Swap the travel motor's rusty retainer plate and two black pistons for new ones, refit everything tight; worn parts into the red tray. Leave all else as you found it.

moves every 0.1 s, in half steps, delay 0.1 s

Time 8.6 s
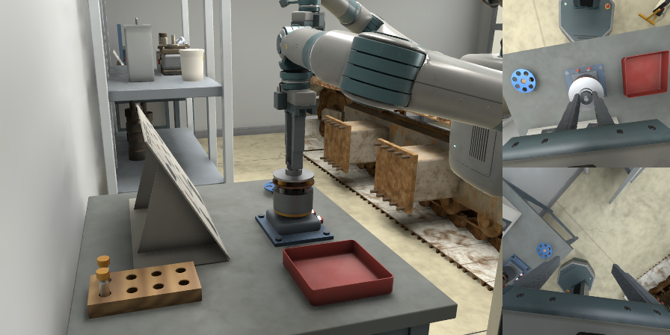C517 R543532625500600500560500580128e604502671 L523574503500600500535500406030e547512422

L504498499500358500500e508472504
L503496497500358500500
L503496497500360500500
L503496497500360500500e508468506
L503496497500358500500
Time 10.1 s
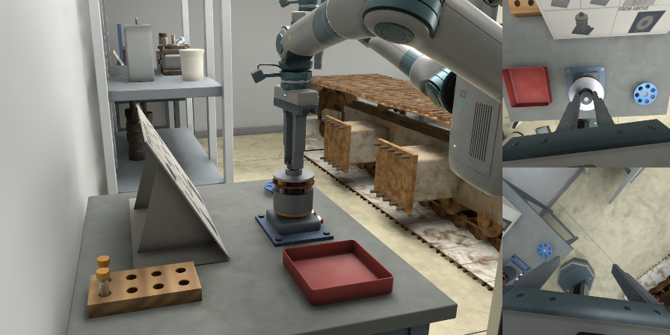C517 R543532625500600500560500580128e604502671 L523573503500600500454500589030e556488426

L506494498500358500500e522450531
L506494498500366500500
L504494499500406500500
hold
hold
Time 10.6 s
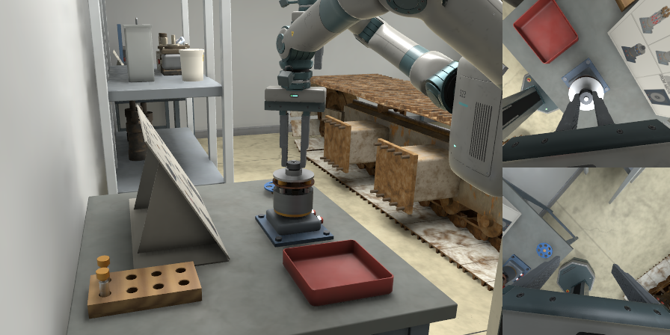C517 R543532625500600500560500580128e604502671 L523573503500600500401500517030e561478431

hold
hold
L504496499500504500510
L504498499500514500508
L504500499499552498500e487522493
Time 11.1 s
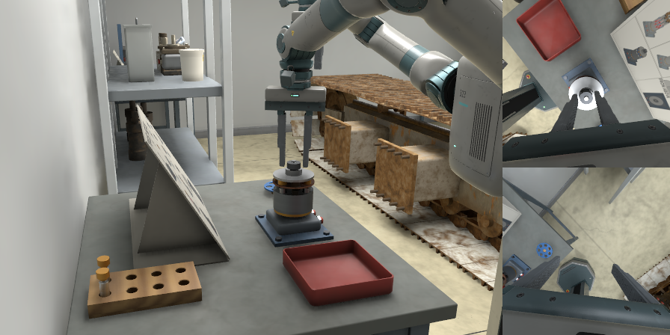C517 R543532625500600500560500580128e604502671 L523573503500600500401500516040e561477431

L501502497499592498500
L501502497500622500500
L501500497500632500500e476548478
L503500497500634500500
L504498499500636500500e479544486
